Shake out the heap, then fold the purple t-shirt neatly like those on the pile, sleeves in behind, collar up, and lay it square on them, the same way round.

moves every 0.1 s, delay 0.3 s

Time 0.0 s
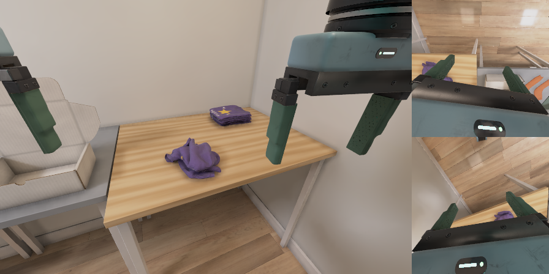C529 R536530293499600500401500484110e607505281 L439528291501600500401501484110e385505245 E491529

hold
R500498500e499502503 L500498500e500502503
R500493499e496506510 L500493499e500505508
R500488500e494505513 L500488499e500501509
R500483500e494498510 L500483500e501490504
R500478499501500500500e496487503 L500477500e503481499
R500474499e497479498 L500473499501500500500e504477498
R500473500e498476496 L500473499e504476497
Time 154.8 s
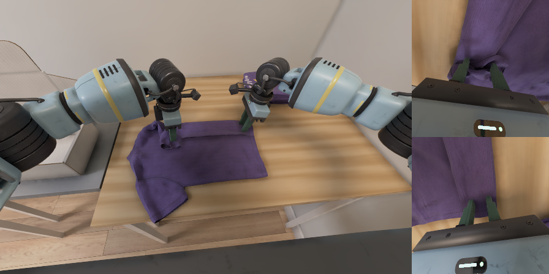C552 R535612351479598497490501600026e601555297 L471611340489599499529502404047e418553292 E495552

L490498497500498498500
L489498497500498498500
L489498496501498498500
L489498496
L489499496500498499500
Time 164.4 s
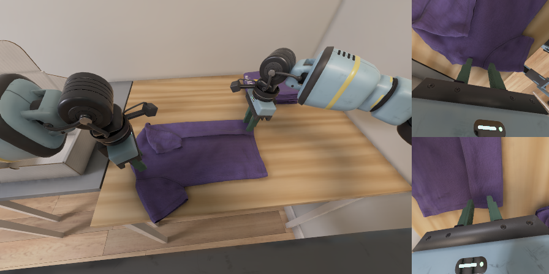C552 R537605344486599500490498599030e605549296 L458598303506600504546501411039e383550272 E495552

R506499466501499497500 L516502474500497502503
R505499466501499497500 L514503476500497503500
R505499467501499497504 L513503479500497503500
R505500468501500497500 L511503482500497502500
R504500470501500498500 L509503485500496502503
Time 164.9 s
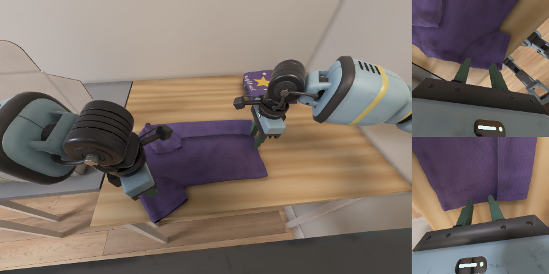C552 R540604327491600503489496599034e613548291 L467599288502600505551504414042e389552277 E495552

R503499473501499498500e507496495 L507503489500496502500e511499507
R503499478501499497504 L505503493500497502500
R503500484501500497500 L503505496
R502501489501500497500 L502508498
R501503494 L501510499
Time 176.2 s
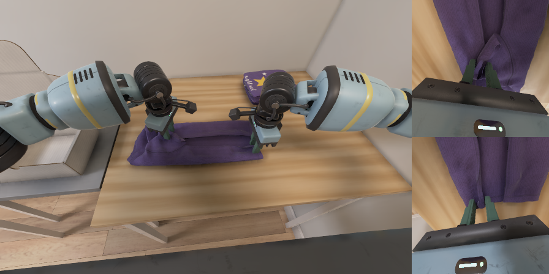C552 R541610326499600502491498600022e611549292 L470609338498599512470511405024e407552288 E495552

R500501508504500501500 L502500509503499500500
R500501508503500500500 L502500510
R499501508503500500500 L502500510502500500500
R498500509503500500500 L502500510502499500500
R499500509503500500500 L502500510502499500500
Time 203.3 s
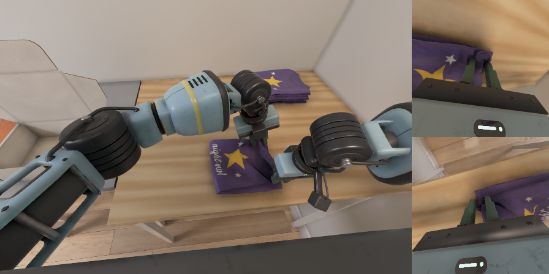C552 R552608297495599511401496491022e631549274 L546606326536593500593464510024e457558292 E495552

R506500500499501495500 L508500501501500496500
R507500500499501495500 L507500501502500496500
R507500500500500495500 L507499501502500497500
R507500500500500495500 L508500501501500497500
R507500500499500495500 L508500501501500496500
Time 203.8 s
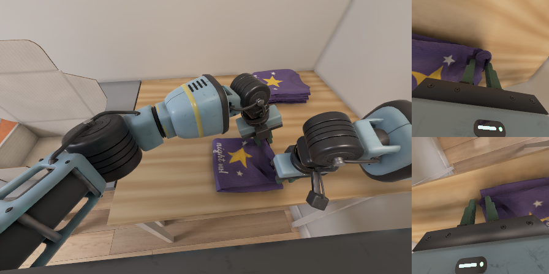C552 R556608297506599510401507492022e629549276 L550606327544590502589456510024e457560291 E495552

R507500500499500495500 L508500501501500496500
R507499500500501496500 L508500501501500496500
R508499500500501496500 L508500501501500496500
R508500501500500496500 L509500502501500496500
R508501501500500496500 L509500502501500497500
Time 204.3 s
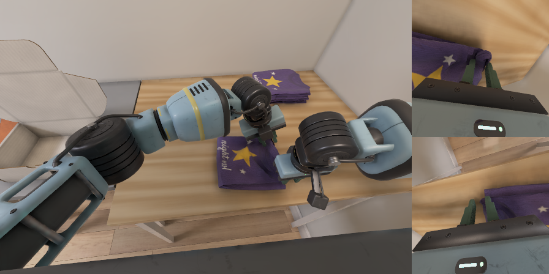C552 R559608297514599509401515492022e627549278 L554606327549587504587451509024e458561291 E495552

R509500501500500496500 L509501501501500496500
R510500501500500496500 L510501501501500496500
R509501501500501497500 L510501502500500496500
R508501501500501497500 L510500502500500496500
R507501500501500496500 L508500501501499496500
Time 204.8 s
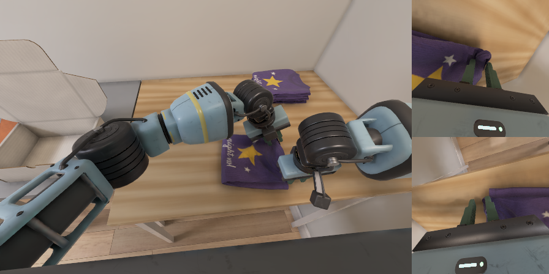C552 R564608297523597509403523493022e628548278 L559606328556583505583444508024e460563290 E495552

R505500500501500496500 L505500501501500496500
R503498500 L502499501500500497500
R501496501 L501496501
R500493501 L499492501500500501500
R499489501500500501500 L498488501
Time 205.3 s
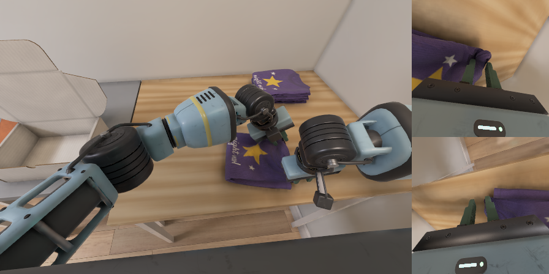C552 R568608297529595509405530494022e628548277 L563606329562579506578438507024e461565289 E495552

R498485502 L498486501500500501500
R498484502500500501500e500489501 L497484501
R498485502499500501500 L497484501500500501500
R498487501499500501500 L497487501
R498491501500500501500 L498491500500500501500
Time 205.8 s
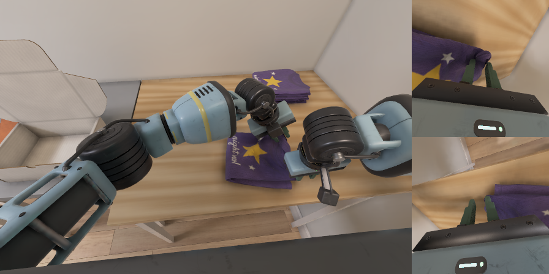C552 R568603298529595509405529494022e628546277 L563602329561579506578438508024e461563290 E495552

R499495500 L499495500
R500499500
hold
hold
hold
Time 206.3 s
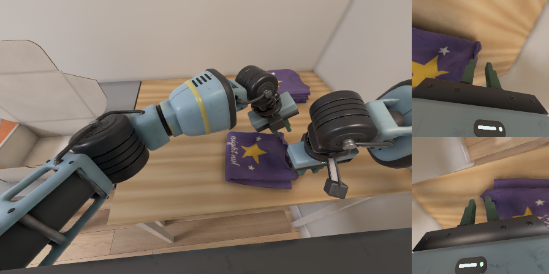C552 R567597299527596509404528494022e628543277 L561596330560580506579440508024e460559291 E495552

hold
hold
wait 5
R499501500498492503503
R497502500496485505507
R497503500495483506500
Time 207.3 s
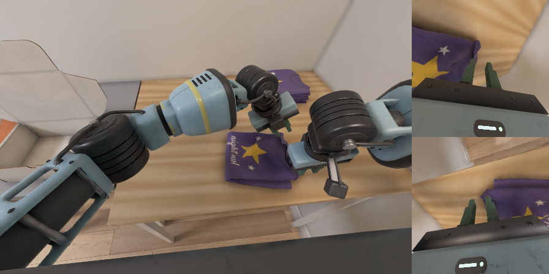C552 R567597299527596509404528494022e628543277 L562596330560580506579439508024e460559291 E495552

R497503500495484506504
R496504500496484506500
R496505499496483506503
R496505499495483506500
R496505499495483505504
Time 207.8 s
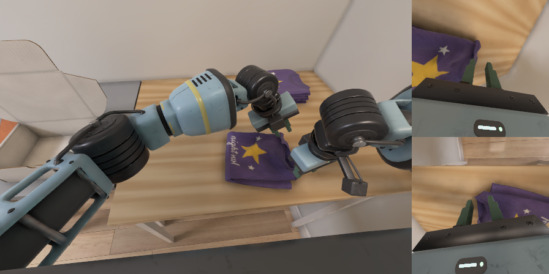C552 R566599299516598508407517467033e631544273 L562596330560580506579439508024e460559291 E495552

R496506499495483505500
R497506499495484506504
R498506499496484506500
R498506499496484506500
R499507499497490503500
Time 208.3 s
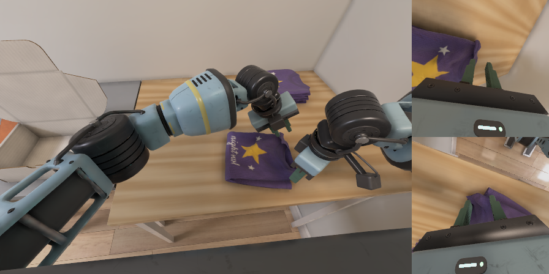C552 R564602298504600502422504438044e634545270 L562596330560580506579439508024e460559291 E495552

R500508500499497501500
R500509500e500501500
R500510500e499500501
R500510500
R500510500
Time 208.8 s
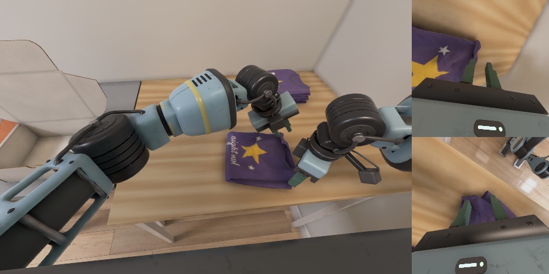C552 R563606298497600497435496425044e635547268 L562596330560580506579439508024e460559291 E495552

R500510500
R500510500
R500509500
R500507500
hold
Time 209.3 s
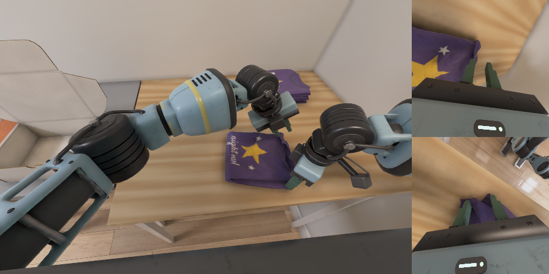C552 R563611298497600497434496425044e635548268 L562595330560580506579439508024e460559291 E495552

hold
hold
R500503499499500500493
R499503499499500500490
R499503498
R498502497500500500492
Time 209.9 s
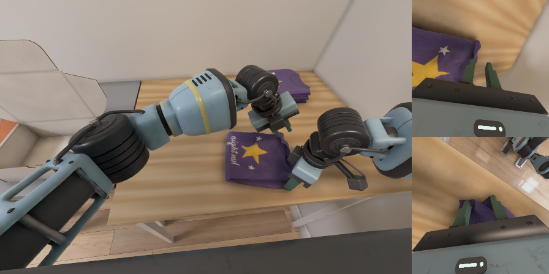C552 R563613298497600497434496425044e635549268 L562595330560580506579439507024e460559291 E495552

hold
R499502498499500500496
R499502497
R498502497
hold
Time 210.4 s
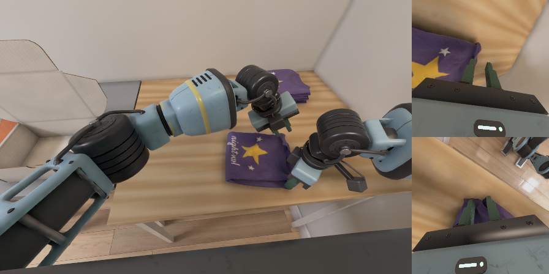C552 R563613297498600498434497425023e635549268 L562595330560580506579439508024e460559291 E495552

hold
hold
R500497499 L493501501499500503497
R500491499499500500503 L485501501499500505493
R500486500 L480501502500500505500
R500483500 L477502502500500506497
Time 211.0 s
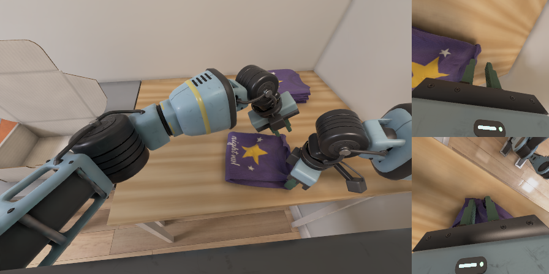C552 R562613297498600497434497425023e634549269 L562595330560580506579439508024e460559291 E495552

R500484500 L475502502499500506500
R501486500500500500497 L474502502499500506497
R501489502500503501500 L473503502499500506500
R502492504500506502500 L474503502499500505500
R503493506501507502500 L475503502499500505500
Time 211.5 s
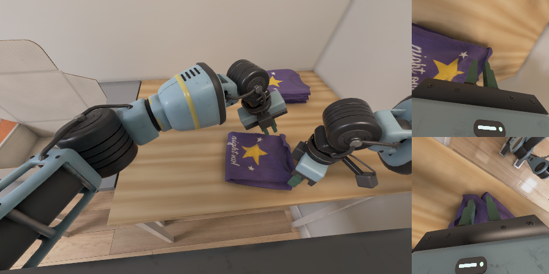C552 R562606297498600497434496425026e635546268 L551596331552585505585448508014e454557293 E495552

R504493509501507502495 L477503501499500506496
R504494511501507502500 L480503501499500506500
R504494513501507501497 L483503501499500506495
R504495514500507501500 L487504501499501506500
R504496515500507502500 L491504501500501505500
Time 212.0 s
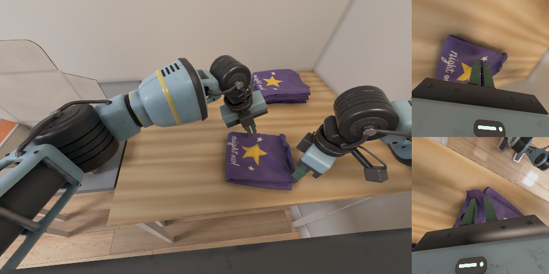C552 R564601299494600498427495431018e636545266 L537598332543590504590457509003e445556294 E495552

R504497516501507502500 L496505501500500503500
R503497515501507502495e499497501 L499507500
R502498514501507502500e498497502 L500510500
R501499514501507501500e497498504 L500512500
R499500514500506501500 L500514500
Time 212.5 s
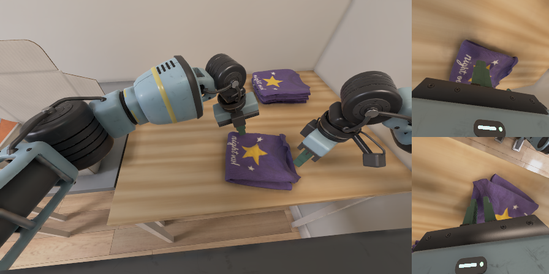C552 R566598307491600500419493442015e636544266 L531600332534594503593465509000e444554294 E495552

R498500514500506501500 L500514500
R497501513500507501500 L500513500
R496501514500507501503 L500512500
R496501515500506501500 L500509500
R496502515499506501497 L500506500
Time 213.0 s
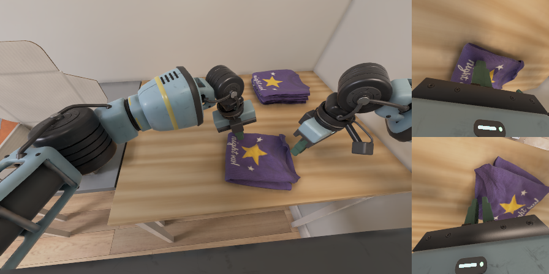C552 R566598315489599502413491452010e635544268 L531607332534594503594466509000e444558293 E495552

R495502514499506501500
R494502514500507501500
R494502514500507501500 L500500500
R495502514500506500495
R495502512500506500500
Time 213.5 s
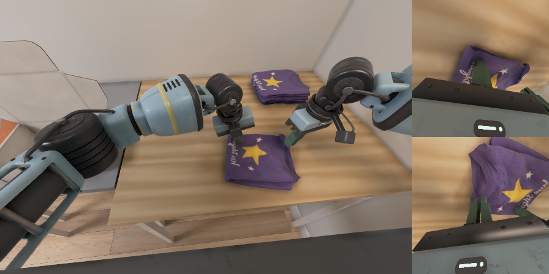C552 R564599323487599502408488464004e631545273 L531611332534594503594466509000e444560293 E495552

R495502511500507501500
R495502509499506501500
R496502508499506501500
hold
hold
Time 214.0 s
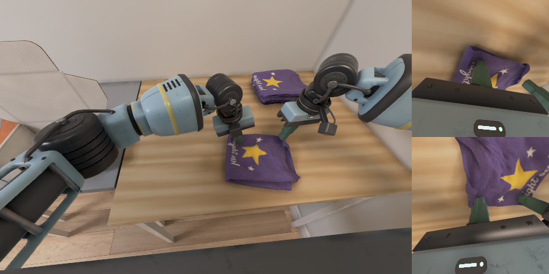C552 R560600330486599503404487476000e628546278 L531611332534594503594466509000e444560293 E495552

R500500500
hold
hold
R500503500500502499500 L500501500
R501506500500504499500e500497501
R501508501500504499500e499497502 L500502500
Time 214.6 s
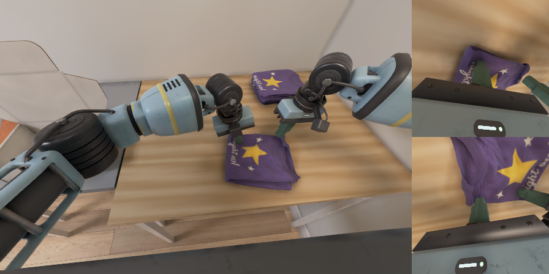C552 R559601332485599503403486481000e626547280 L531611332534594503594466509000e444560293 E495552

R501508501500504498500e498502502 L500502500
R500508501499504498500 L500501500
R500510501499504499500 L499503500
R500510501500504499500
R500509500500504498500 L500502500
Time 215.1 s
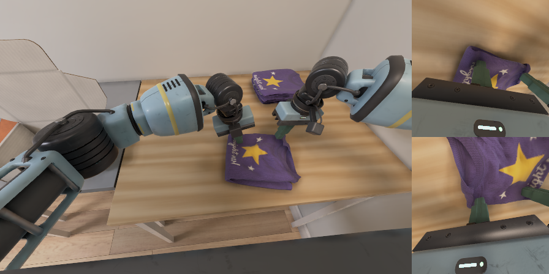C552 R560603332488599504401489487000e626546280 L531611332534594503594466509000e444560293 E495552

R501508500499504498500
R501507501499504498500
R501505501500504499500
R501504500500504499500
R502502500
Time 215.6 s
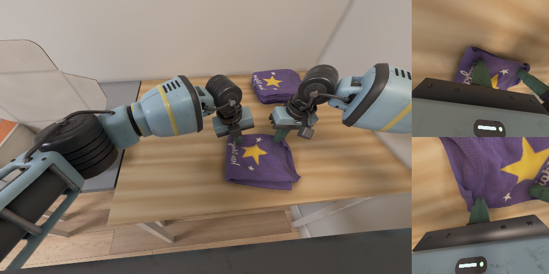C552 R560608333491600503400491495000e624548281 L531612332534594503593466509000e444561293 E495552

R503501500
R505500500
R506500500
R508500500
R508501500
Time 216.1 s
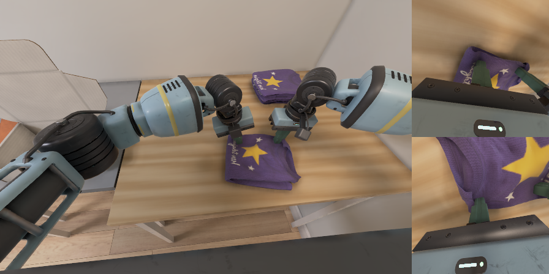C552 R561610333493600503400493499000e624548281 L531612332534594503593466509000e444561293 E495552

R508501499
R508500499
R508500500500500499500
R507500500500500498500
R507500500500500497500
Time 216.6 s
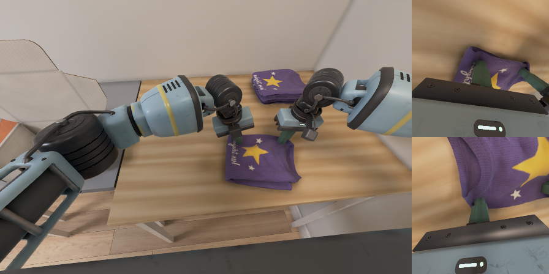C552 R565610332493600503400493499000e626548279 L531612332534594503593466509000e444561293 E495552

R507500500500500497500
R507501500500500498500
R507501499500500498500
R507500499500500497500
R507500500
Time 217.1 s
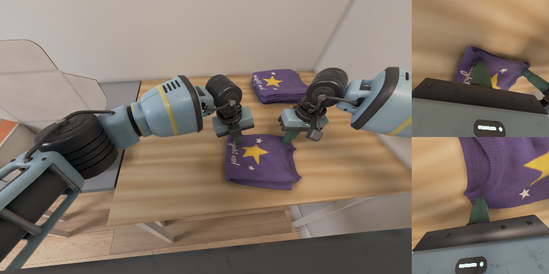C552 R569610332496600503400496499000e627548278 L531612332534594503593466509000e444561293 E495552

R507501500500500498500
R507501499500500498500
R507501499501500497500
R508502500
R508502500500500498500
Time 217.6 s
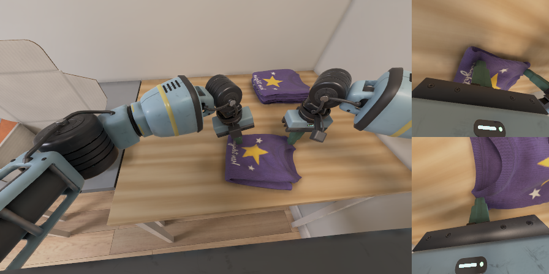C552 R573610332501600504400501499000e628548277 L531612332534594503593466509000e444561293 E495552

R508502499500500498500
R508501499500500497500
R507500500
R505498501500501498500
R505495500
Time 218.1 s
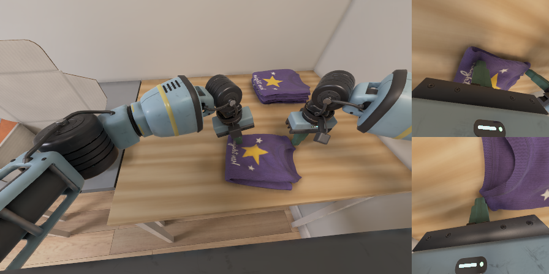C552 R577611332505600505400505499000e630548275 L531612332534594503593466509000e444561293 E495552

R505491500500500499500
R505487500500500499500
R504485501500500499500
R504484501500500499500e501492499
R503486500500500499500e502491498
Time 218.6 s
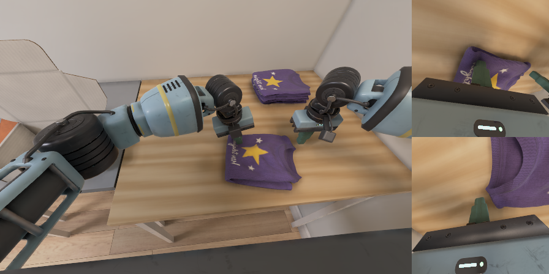C552 R580608332508600504400508500000e630547275 L531612332534594503593466509000e444561293 E495552

R502489500500500498500
R502494500
hold
R500500500
hold
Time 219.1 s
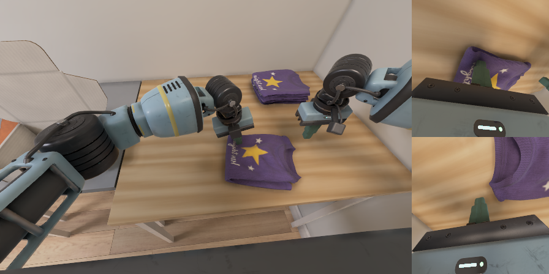C552 R582601332511599504401511500000e631543274 L531612332534594503594466509000e444561293 E495552

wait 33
R494500499501501502500
R488499499501502504500
R486499498501503504500
R485499498501503504500
R482501498501504505500
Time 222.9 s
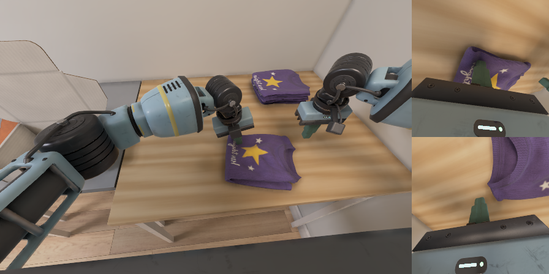C552 R580601331509599505400509501000e631543274 L531612332534594503594466509000e444561293 E495552

R480502498501505506500 L500501499
R479503497501506507500
R478503497501506507500
R478503497501506507500
R479503498501506507500
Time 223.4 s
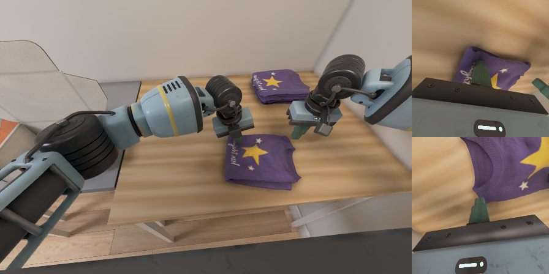C552 R571601330500600507400499509000e630544276 L531612332534594503594466509000e444561293 E495552

R482506498500507507500 L500501500500500501500
R486509498500507507500
R492511498500504505500
R497511499
R499511500
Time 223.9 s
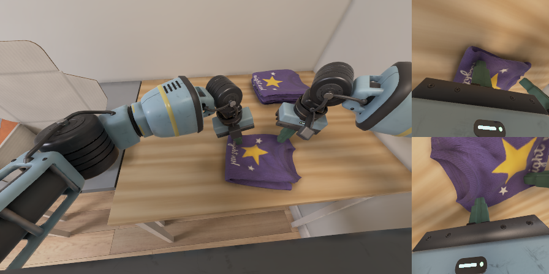C552 R561603329489599509403487520000e628547277 L531612332534594503594466509000e444561293 E495552

R499511500e500499501
R499510500e500499501 L500501499
R499509500e499503501
R500507500
R500505500
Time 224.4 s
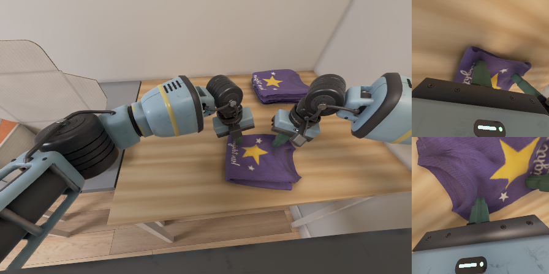C552 R558609328485598509404483523000e628548277 L531612332534594503594466509000e444560293 E495552

L499501499
R499502499
R498502498 L498502497
R497502496 L497502495500499500500
R497502494500499500500 L496501494
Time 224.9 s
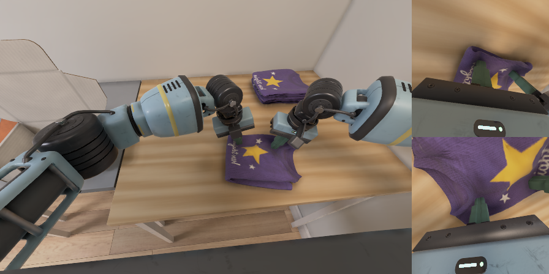C552 R558611328485598509404483523000e628549277 L530612332534594503594466509000e444560293 E495552

R496502493 L496501493500499500500
R495502492500499500500 L495502491499498500500
R495502491500498500500 L494502490
R494502490500498500500 L493501489500499500500
R493502489499498500500 L493501488500498500500
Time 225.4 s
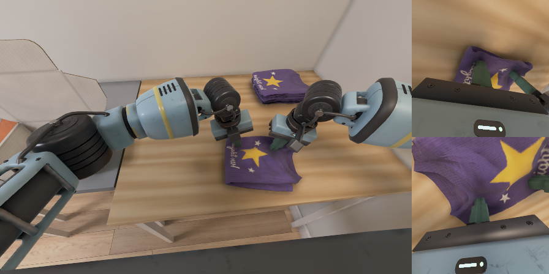C552 R556611326485598509404483523000e628549277 L529612329534594504594466510000e441561293 E495552

R492502489499498500500 L492502487
R492502488500498500500 L492502486500498501500
R492502487500498500500 L492501485500497501500
R492502486499497500500 L491501484499497500500
R491502486499497500500 L490502484499498500500
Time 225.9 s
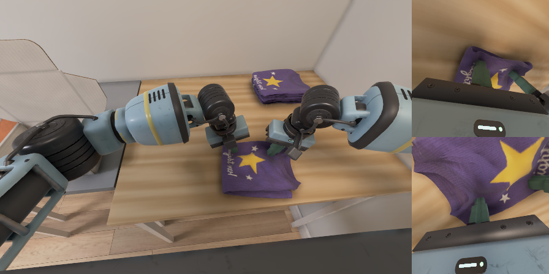C552 R553611321484598509403483519000e628550277 L525612322534594505593466513000e435562292 E495552

R491502486500497500500 L490502484500498500500
R491502485 L491502484500498500500
R491502485499498500500 L491502484499497501500
R491502486499497500500 L491502484499497501500
R491502487499497500500 L491502484
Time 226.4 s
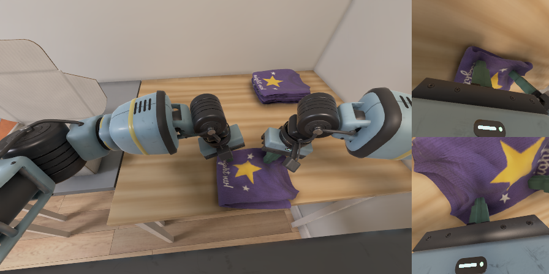C552 R548611314484598509403483514000e627550277 L520612314534594507592466517000e428563291 E495552

R491502486499498500500 L491502484500498500500
R491502487500498500500 L491502485
R492502488500498500500 L492502486499498500500
R493502488499498500500 L492502487499498500500
R493502489499498500500 L493501488500498501500
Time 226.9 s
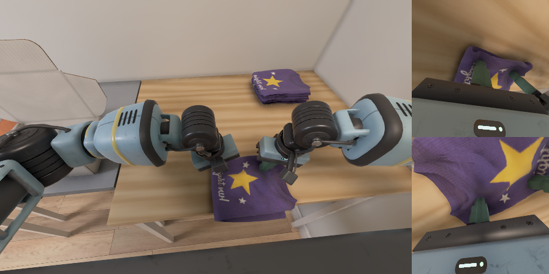C552 R543611307484598507402483510000e626551279 L516612306533594508591466522000e422565290 E495552

R493502490500498500500 L494502489500498501500
R494502491500498500500 L494502490
R496502493 L495501492499499500500
R496502494499499500500e499499502 L496502493499499500500
R497502495e498498502 L497502494
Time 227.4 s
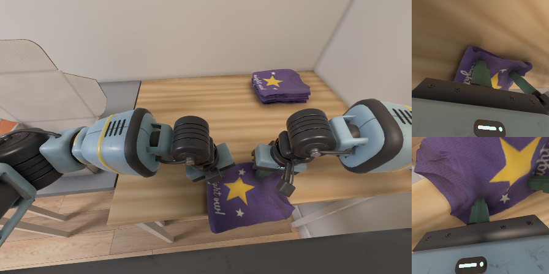C552 R539611301483598507402483507000e624552281 L512612300533594509591466525000e418566288 E495552

R498502496 L497502496
R498502497 L498502497
L499502498500499500500
hold
hold
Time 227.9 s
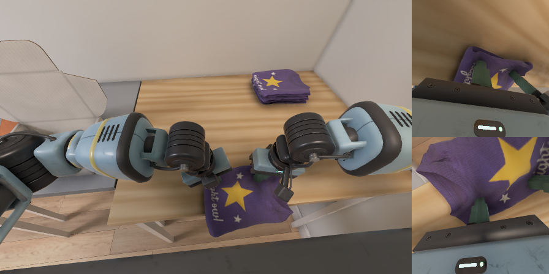C552 R538612299483598507402483506000e623552282 L510612297533594509590466526000e415566288 E495552

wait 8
R500495500500502501510
R501487501500505502516
R502481502500507502500
R502476502500507502508
R502473503500507502500
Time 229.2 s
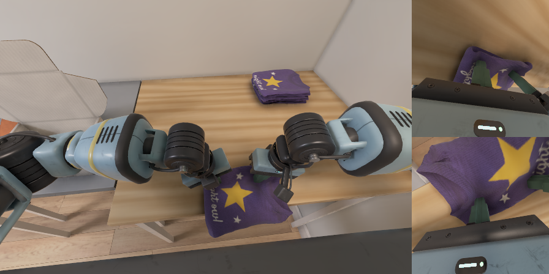C552 R538611299483598507402482507005e623552282 L510612297533594510590466526000e415567287 E495552

R502472503500507502508
R502473503500507502500
R502475503500507502508
R502479503500507502500e504488497
R501483502500506502500
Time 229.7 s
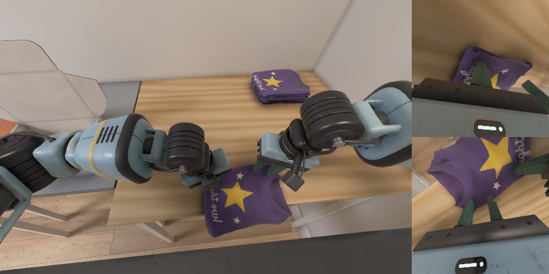C552 R539599300480598509404479518031e626547280 L510612297533594510590466526000e415567287 E495552

R500491501500504501500
hold
R500500500
hold
hold
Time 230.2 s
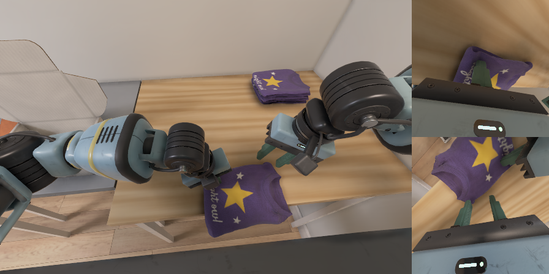C552 R540587301478597512408475530040e627542279 L510612297533594510590466526000e415566288 E495552

L499502501
L498502502 B498500498
L497501504 B496500496
L496501505500499501500 B495500495
L495502506500498501500 B494500494
L495502507 B493501493
L494501508500498500500 B492501492
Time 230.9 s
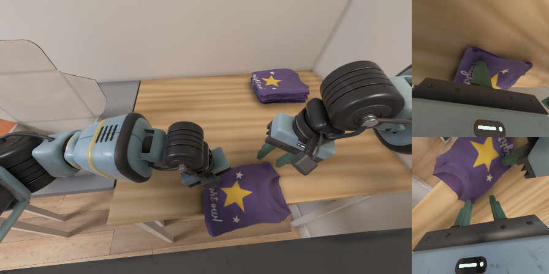C552 R540587301478597512408475530040e627542279 L510612298533594510590466526000e415566287 E495552

L492501509 B491501491
L492502511500498500500 B490501490
L491502512499497500500e493496499 B488501488
L490501512500497500500 B487501487
L489501513500497500500 B487501487
